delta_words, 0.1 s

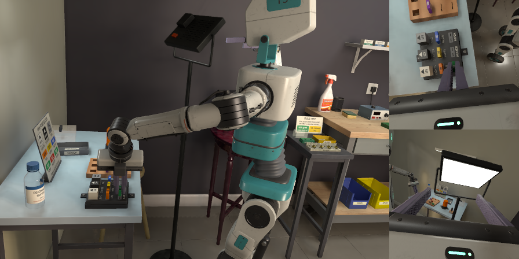R 222 93 1704, -85 7 -52, -52 -8 85, 128. L -187 544 937, -7 92 39, 98 0 18, 8. Base. Camera 597, 3 32 95, 99 -10 0

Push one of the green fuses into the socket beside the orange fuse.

L down 10 close 8 B500500500
